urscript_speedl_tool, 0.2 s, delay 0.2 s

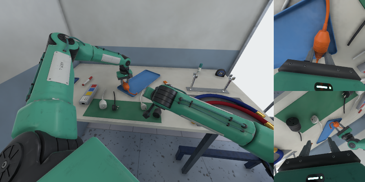R 76 397 459, -11 64 76, -89 -40 21, 59. L -96 510 739, -4 99 11, -94 0 -35, 34. Camera 537, 0 62 79, 100 0 0

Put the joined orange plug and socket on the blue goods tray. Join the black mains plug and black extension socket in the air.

speedl(in_tool([0.019, -0.078, 0.051, 0.30, 0.66, 0.09]), a=5) # right
rq_move(117) # right
speedl(in_tool([0.002, 0.003, 0.000, 0.00, 0.00, 0.00]), a=5) # left
rq_move(255) # left
